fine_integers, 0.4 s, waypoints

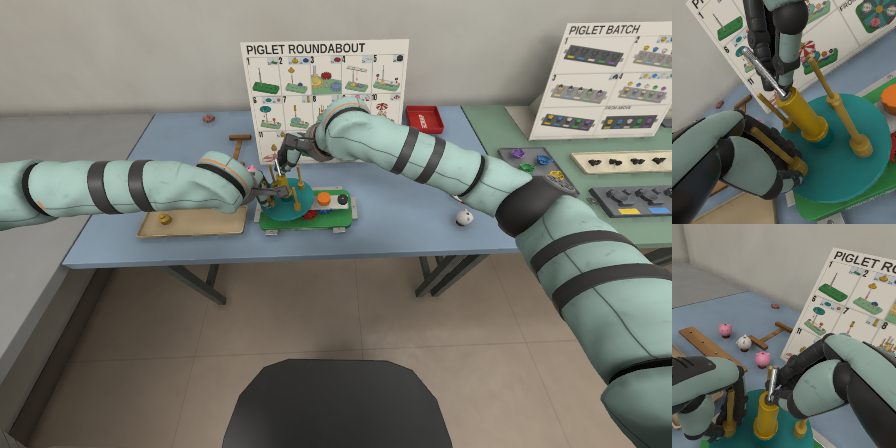R 546 124 152, -18 54 -82, 94 33 1, 0, tips 10 37 103, 20 44 106, 5 42 105. L 510 164 85, 4 -13 -99, -97 -26 0, 3, tips 12 -30 104, 22 -51 107, 4 -40 103. Base. Head 1 46. Camera 172 1 517, 54 1 -84, 2 -100 0
54581,12431,15165,-15066,-21228,-4831,0,987,3696,10256,2004,4362,10580,507,4242,10525,50982,16422,8514,24244,-18598,1653,310,1202,-2984,10415,2155,-5070,10724,449,-4037,10260,0,0,0,166,8032

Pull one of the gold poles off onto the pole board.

54382,12615,15140,-15039,-21229,-4824,29,1393,4500,9955,1804,3662,10280,443,3412,10089,50968,16415,8554,24239,-18596,1660,0,1560,-3835,10181,1841,-3741,10283,551,-4357,10374,13,-9,-4,169,8026
